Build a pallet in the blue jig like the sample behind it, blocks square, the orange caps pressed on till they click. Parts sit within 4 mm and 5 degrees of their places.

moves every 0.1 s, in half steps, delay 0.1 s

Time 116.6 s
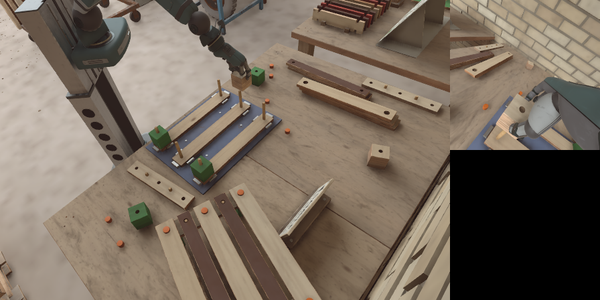C550 R494671483513598515576500435033t516514624i515579625m506545563e396572523

hold
hold
hold
R493510503 B500500500
R487520505498500498500
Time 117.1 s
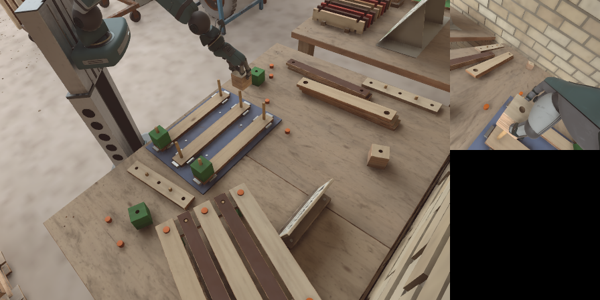C550 R494671484513598515576500435033t516514624i515579625m506545563e396572524

R482524506
R485520505
R489512502
hold
R500500500
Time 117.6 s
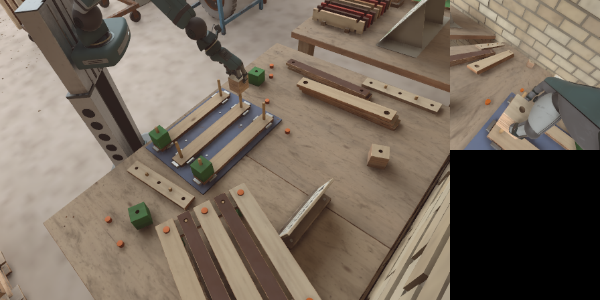C550 R490676485514598514576499435033t516514624i515579625m506545563e396572523

hold
R500502502
R500510500
R500520500
R500524500
R500520500
R500510500
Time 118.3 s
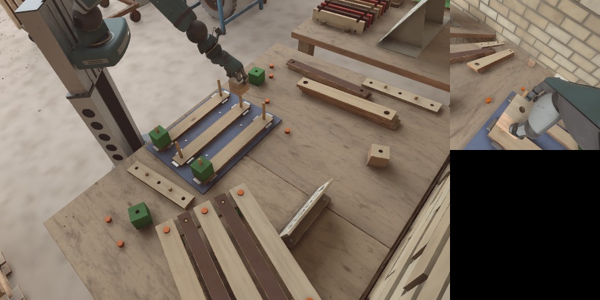C550 R490680485514598515576499435033t516514624i515579625m506545563e397573523

hold
hold
R500520500
R500540500
R500558500
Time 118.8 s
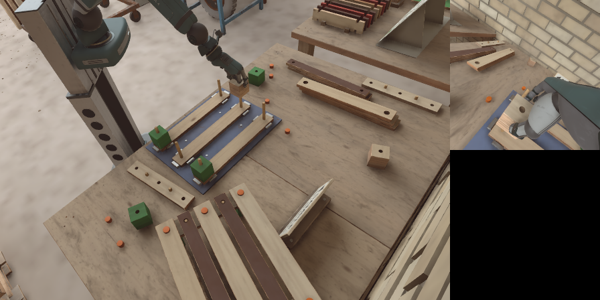C550 R491682485514598514576499435033t516514624i515579625m506545563e398575522

R500564500
R500560500
R500552500
R500538500
R498528500t502517498i501483498
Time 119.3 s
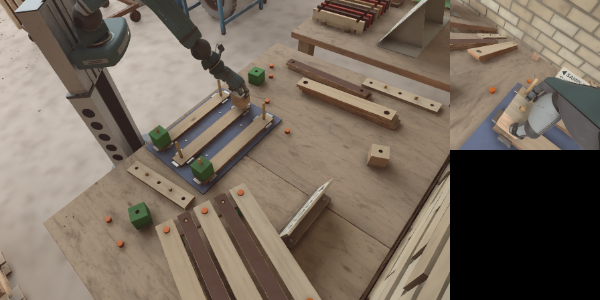C550 R491697485514598515576499435033t516514624i515579625m506545563e404583519

R498516500t500506500i500494500
Rt500499500i500501500
Rt500497500i501503500
Rt500495500i501505500
R500500500t499494500i500506500m500499505
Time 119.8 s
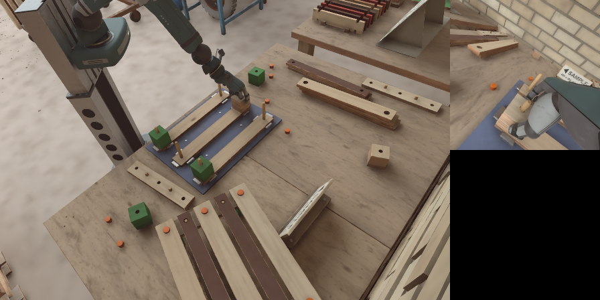C550 R490701485514598515576499435036t516512625i515581626m506545563e405586519

Rt499496500m500500506
Ri500502500m500500506
R500496500m500500506
R500480500m500499505
R502464502t500498500i500502500
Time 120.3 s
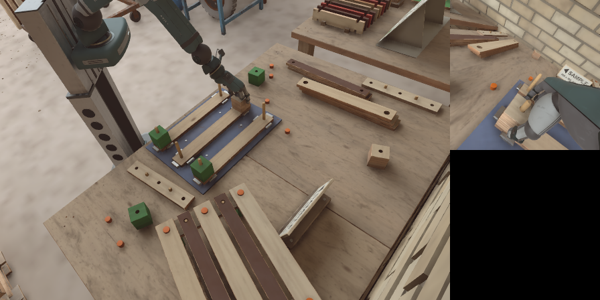C550 R490701485514598515576499435044t515507625i515587626m506544570e405585519

R511456525500498498500m500500502
R523460552503494497500
R535474580505492497500
R543486594505490497500
R546492598505488497500
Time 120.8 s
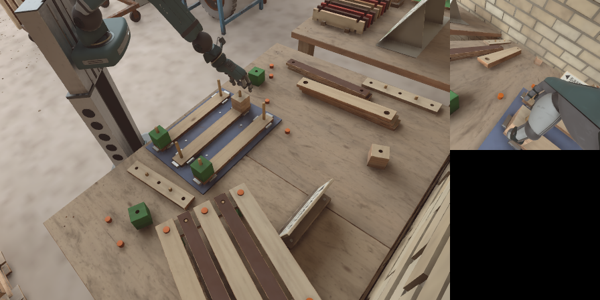C550 R494692494515597517578498438046t515505625i515589626m506544574e404580524

R545492602507488497500
R545492602507490497500
R545496602507490497500
R544506596507490497500
R539516582505492497500
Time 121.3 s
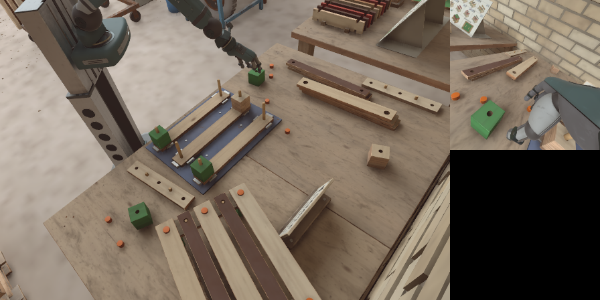C550 R505690520516596523584500445046t515505625i515589626m506544574e408581535

R523530552
R508536520
R501526504
R500510502500500500500
hold
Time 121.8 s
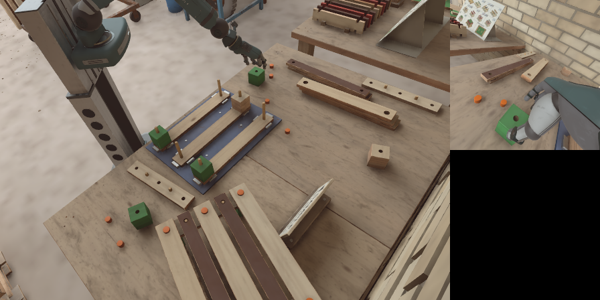C550 R510697532516595526586500449046t515505625i515589626m506544574e413587539

hold
R500514498
R500528498
R500538498
R500538498
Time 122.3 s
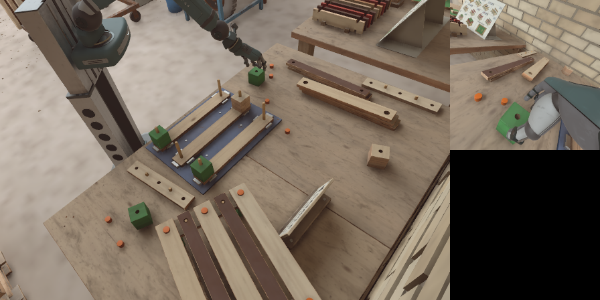C550 R510700532515595526586500449046t515505625i515589626m506544574e414589539

R498534500
R500524500
R500512500
hold
hold
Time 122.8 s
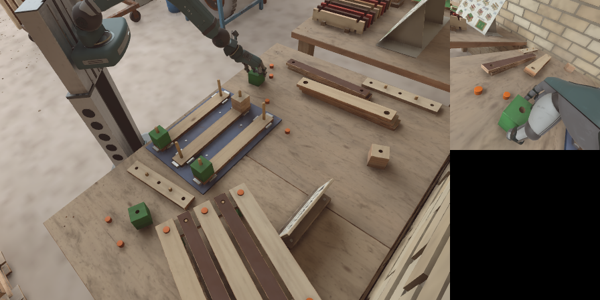C550 R510707532515595526586500449046t515505625i515589626m506544574e416593539

Rt500511500i500489500
hold
Rt500510500i500490500
Rt500498500i500500499
Rt501506499i501492499m500500499
Rt501515498i501484498m500500497
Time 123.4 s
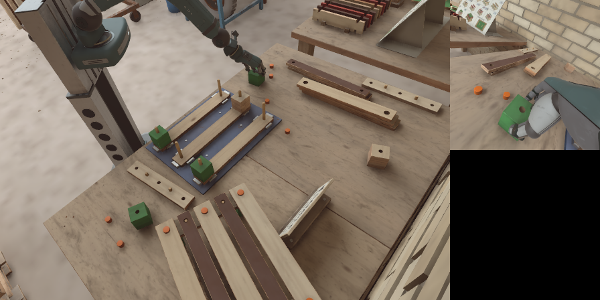C550 R510707532516595526586500449035t515512625i515581626m506544574e416593539

Rt502521497i502480497
Rt501520497m500500497
Rt501523496i502478496m500500497
Rm500500497
Rm500500497
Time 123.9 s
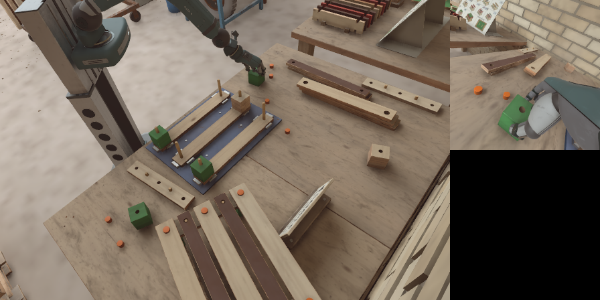C550 R510707532515595526586500449033t515513624i515579625m506544570e416593539

Rm500500497
hold
R500492500m500500497
R500476500
R507458487
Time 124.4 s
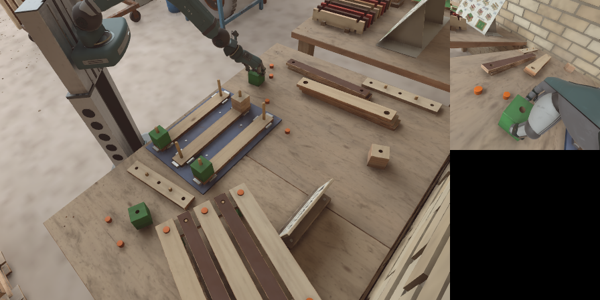C550 R510707532515595526586500449033t515514624i515579625m506544566e416593539

R518444467500504500500m500501498
R531436445500508500500
R540430433500510500500
R543426428500510500500
R544424424500510500500
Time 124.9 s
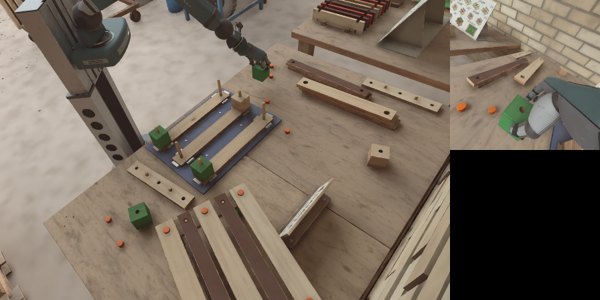C550 R516693522517595525583500445033t515514624i515579625m506545563e413589535

R544428424500510500500
R541430425498508500500
R535438436498506498500
R527452453500506498500
R517472471500504500500
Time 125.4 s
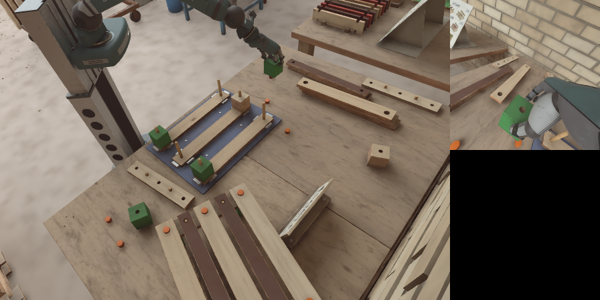C550 R527675504518595524579500439033t514514624i515579625m506545563e414593529

R507488485
hold
hold
hold
B497500501
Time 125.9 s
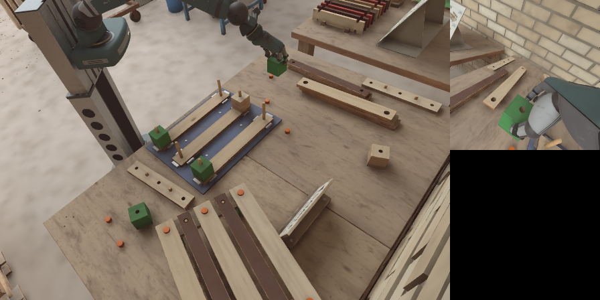C550 R530671500519595523578500437033t514514624i515579625m506545563e414595528

B489500504
B476500508
B463500512
B452499516
B443499519
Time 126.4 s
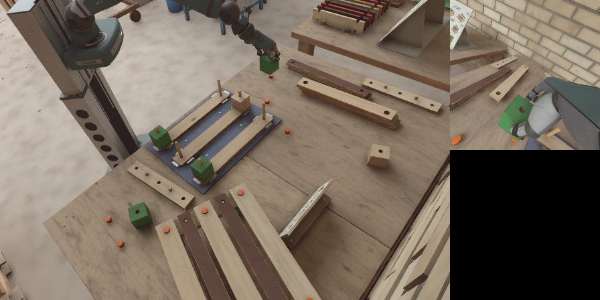C550 R520671506518595524580500440033t514514624i515579625m506545563e406595529

B437499521
R498498502 B433499521
B432499523
B434499522
B439499521
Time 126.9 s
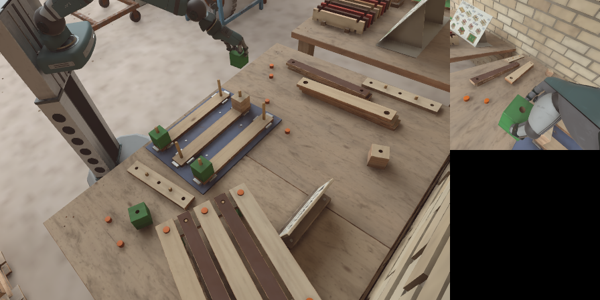C550 R489671520516595525584500446033t514514624i515579625m506545563e375595535

B446499520
R500500498 B456499516
B466499512
B479500506
hold
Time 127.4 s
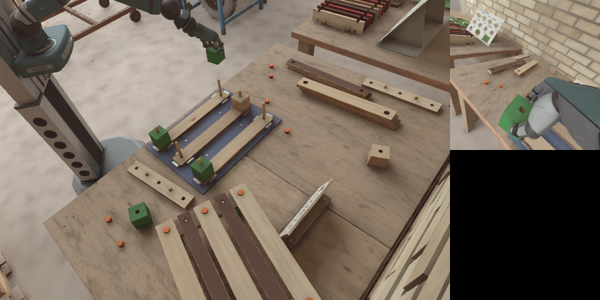C550 R467671530515595526587500451033t514514624i515579625m506545563e350595538

hold
hold
hold
R498496500
hold
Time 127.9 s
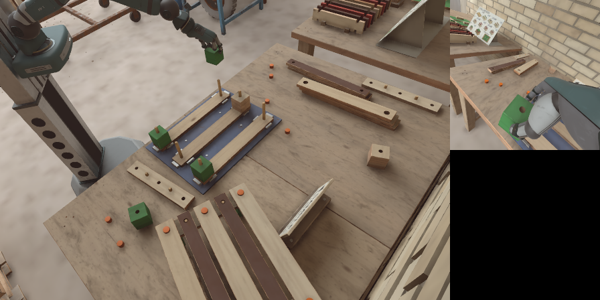C550 R466671529515595526587500451033t514514624i515579625m506545563e348595538

hold
hold
hold
R502502484500502500500
R502508466500506500500
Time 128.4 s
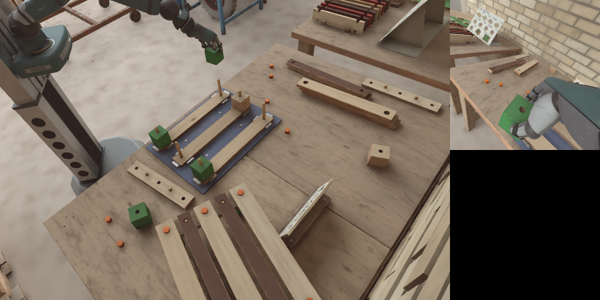C550 R466671529515595526587500451033t514514624i515579625m506545563e348595538

R502514443500510500500
R504516427500512498500
R505516421500512498500
R505516423500512500500
R503512439500508500500
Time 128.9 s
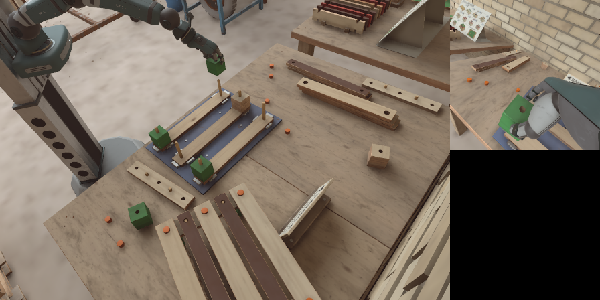C550 R468675513518595525583500444033t514514624i515579625m506545563e349601532

R503508458500506500500
R500504480
R500500492
hold
hold
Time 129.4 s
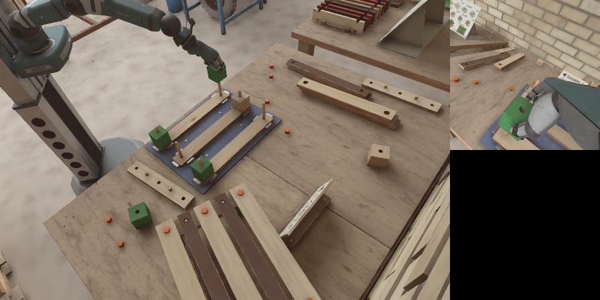C550 R469676506518595525580500441033t514514624i515579625m506545563e350606528

R500506500500502500500
R500514498502502500500
R500518498
R500514500
R500512502
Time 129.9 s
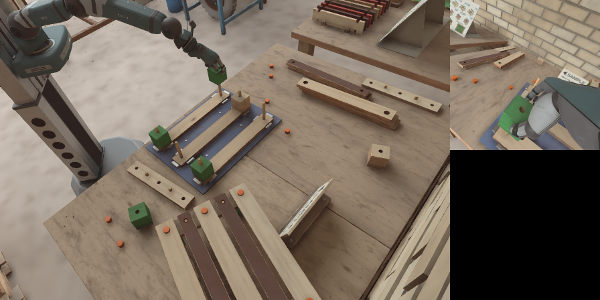C550 R469679506518595526580501440033t514514624i515579625m506545563e351608528

R500512502
R500508500
hold
hold
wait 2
R500518500
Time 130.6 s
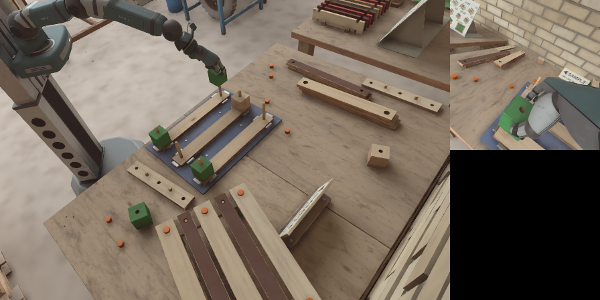C550 R469681506518595526580501440033t514514624i515579625m506545563e351609528

R500540500
R500560500
R500564500
R498562500
R500550500
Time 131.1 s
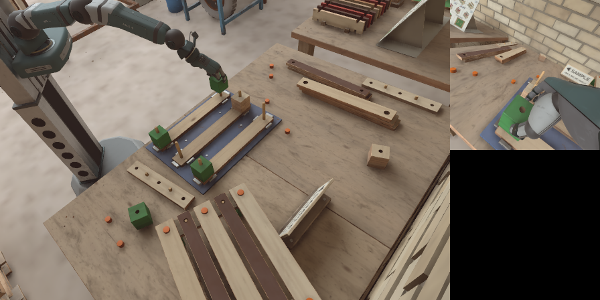C550 R469692506518595526580501440033t514514624i515579625m506545563e352616527

R500538500
R500528500t502517498i502483498
R500516500t501506500i501494500
Rt500499500i500501500
Rt500497500i500503500
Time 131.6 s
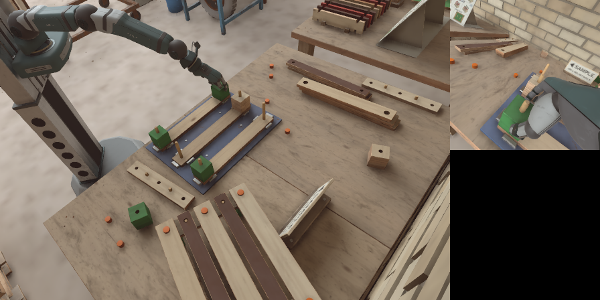C550 R469701506518595526580501440034t515513624i515579625m506545563e353622527

Rt500495500i500505500
Rt500494500i500506500m500499505
Rt500496500m500498507
Rt501499500i500502500m500498508
R500498500m500500506
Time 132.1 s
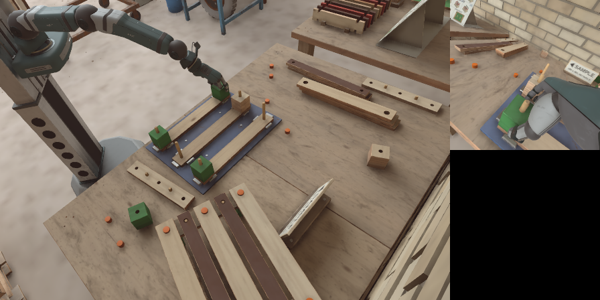C550 R469702506518595526580501440043t514507624i515586626m506544567e353622527

R500482500m500501504
R498466500t500498500i500502500
R494450501496494501500
R489446504491488504500m500500501
R484452507486480507500
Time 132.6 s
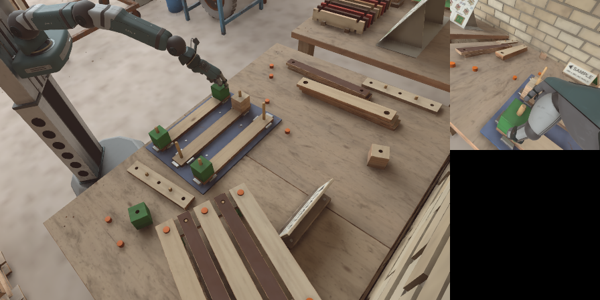C550 R468696506518595525581500441045t515506624i515588626m506544573e353617527

R480462508481474510500
R477468509479472510500
R477470509481472510500
R477472509481474510500
R480474508484476509500
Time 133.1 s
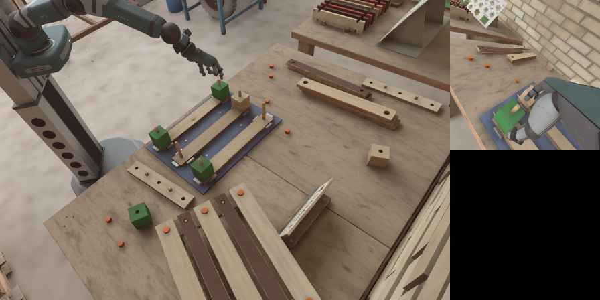C550 R463686507507599512592498460046t515505624i515588626m506544574e350605529

R484478507486480507500
R488484506491486504500
R493492503495494503500
hold
hold
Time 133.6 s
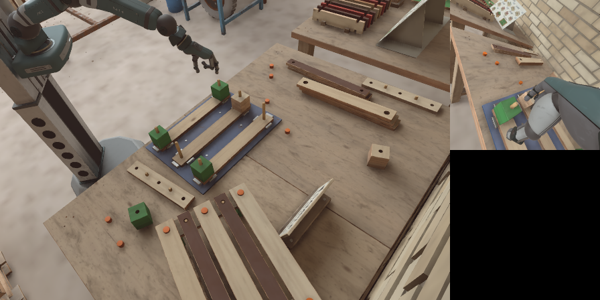C550 R459681508501600502597499474046t515505624i515588626m506544574e348599530

hold
R500500500500500500500 B500500499
B501500492
B503500478
R500502498 B506500461
R501502496 B508500447
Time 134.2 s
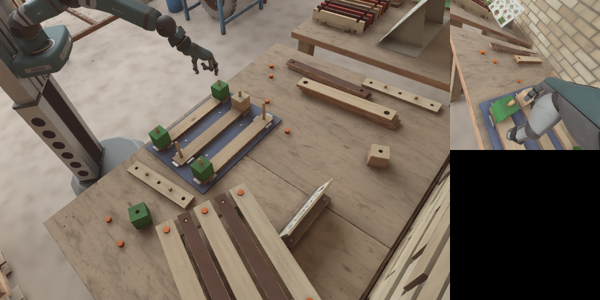C550 R458681503501600502596500472046t515505624i515588626m506544574e348599528

B510499436
R500500498 B510499428
B511499425
B511499426
B511499430
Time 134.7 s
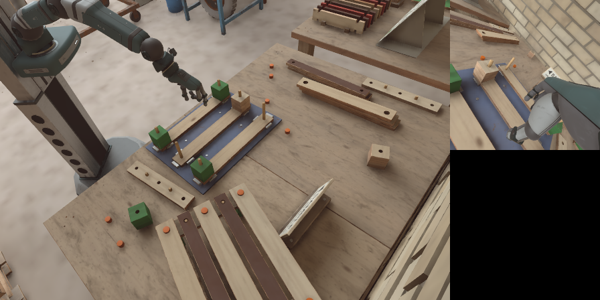C550 R448681458501600502587500451046t515505624i515588626m506544574e347599507

B509499437
B508500448
R498498502 B506500463
R500498502 B503500479
R502500502 B502500492
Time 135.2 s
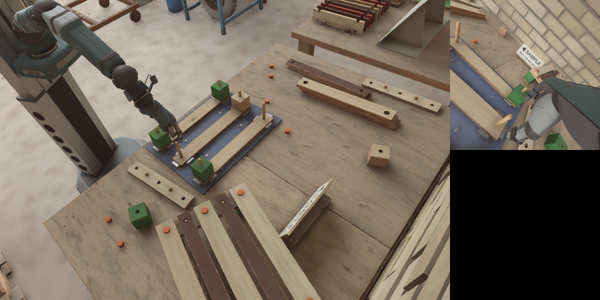C550 R430681421502600501575500434046t515505624i515588626m506544574e341599490

R501500504 B506500498
B513500498
B520500495
B527500492
B534500490
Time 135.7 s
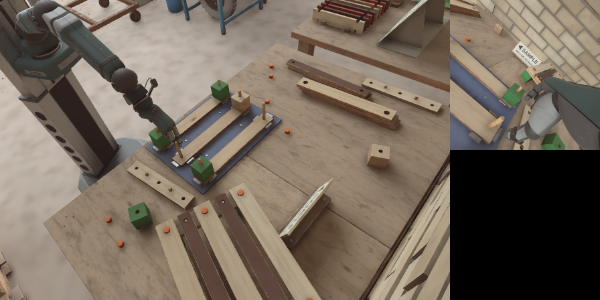C550 R433681417502600501574500433046t515505624i515588626m506544574e345599487

B541499488
B547499486
B553499485
B558499486
B563499484
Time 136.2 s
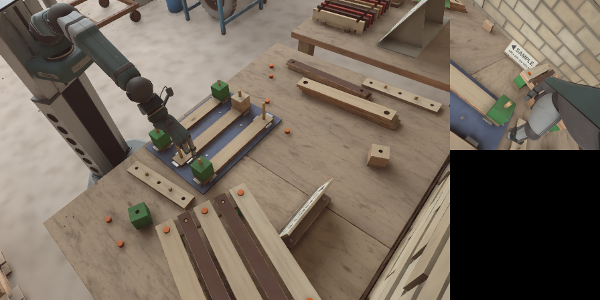C550 R447681402502600501571500429046t515505624i515588626m506544574e363599476

B567499483
B570499481
B573498480
R498500498 B574498480
B575498481
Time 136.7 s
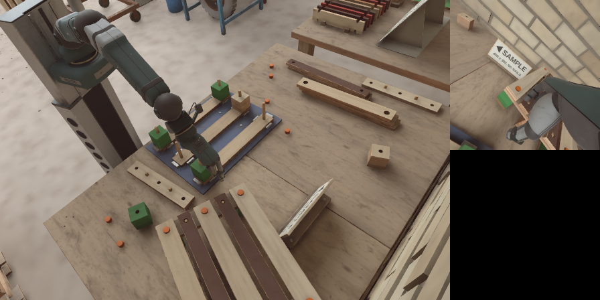C550 R470681378502600501566500425046t515505624i515588626m506544574e391599458

R500500500 B576499481
R500500500 B576499480
B575498480
B574498479
B571499482
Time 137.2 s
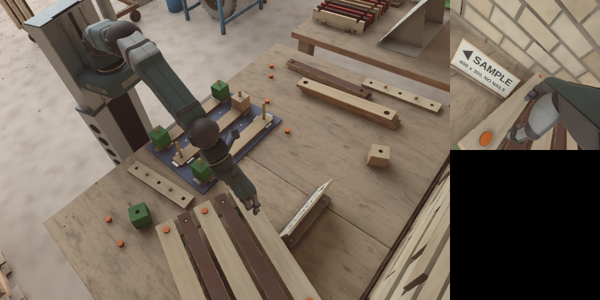C550 R494681350502600501560500420046t515505624i515588626m506544574e421599435

R502498502 B568499484
B564499483
B560499483
B554499486
B549499487
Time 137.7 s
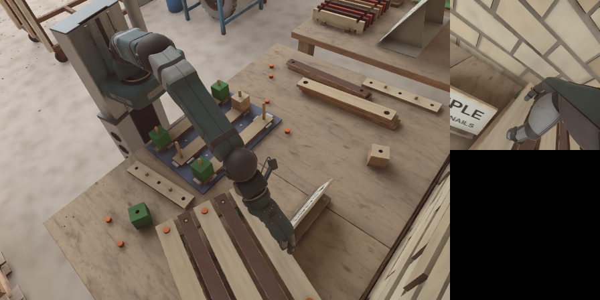C550 R514681324502600501555500417046t515505624i515588626m506544574e446599413

B543499489
B537499491
B530499493
B523500495
B516500497
